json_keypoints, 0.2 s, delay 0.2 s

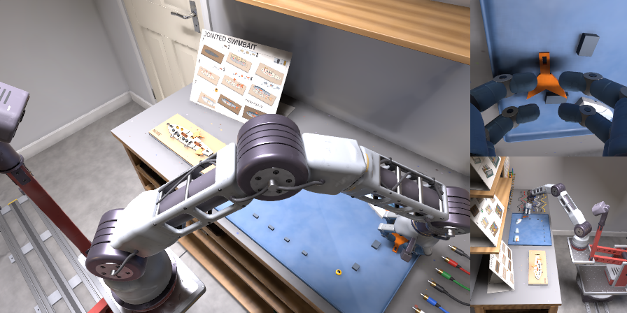R 842 -432 31, 24 20 -95, -19 97 15, 20, tips 18 -18 131, 18 18 131, -18 17 130, -18 -18 130. Base. Camera 290 -466 806, 44 54 -72, 70 -71 -9
{"arm": {"points": [813.2, -455.4, 144.8, 845.8, -450.9, 27.7, 838.4, -412.6, 33.8], "thumb": [18.4, -17.9, 130.8], "index": [18.4, 17.7, 130.9], "middle": [-18.4, 17.3, 130.4], "ring": [-18.4, -17.6, 130.2]}, "base": [0.0, 0.0, 0.000]}

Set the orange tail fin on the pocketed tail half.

{"arm": {"points": [815.3, -456.0, 121.6, 847.3, -448.1, 4.9, 840.7, -414.3, 10.6], "thumb": [18.4, -15.8, 130.8], "index": [18.4, 14.9, 130.8], "middle": [-18.4, 15.9, 130.8], "ring": [-18.4, -16.2, 130.6]}}
